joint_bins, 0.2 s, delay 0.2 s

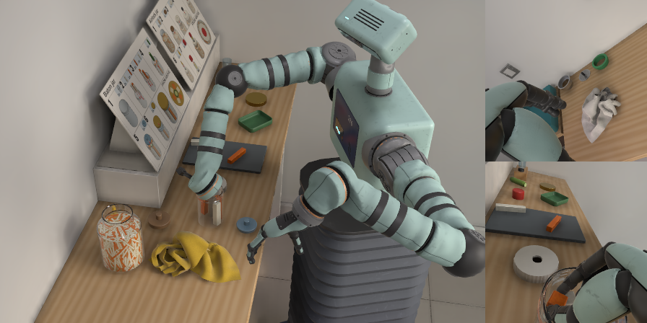R joints 94 16 -122 75 -108 109 4, 426 -156 108, 30 -38 -87, -77 -64 1, 6, tips 13 26 104, 13 53 105, 5 37 61. L joints -19 95 49 116 122 -96 54, 356 434 433, 0 0 -100, -100 0 0, 81, tips 13 10 103, 18 -89 104, 3 -90 105. Torso joints 375. Base. Camera 600 1329 1383, -15 -78 -61, -98 18 2

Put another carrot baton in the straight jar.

128 128 128 128 128 128 128 11 128 128 128 128 128 128 128 128 128 128 128 128 128 128 128 128 255 128 128 128 128 128 128 128 128 128 128 128 128 128
